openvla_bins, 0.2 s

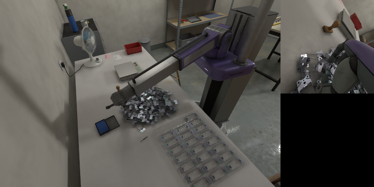R -111 88 1042, 29 64 71, -23 -68 70, 11, tips 17 25 104, 17 70 105, 7 32 72, -8 29 66, -17 31 57. Base. Camera 819, -9 -73 -68

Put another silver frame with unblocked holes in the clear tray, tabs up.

126 109 111 128 128 128 0 128 128 128 128 128 128 128 128 128 128 128 128 128 128 128 128 128 128
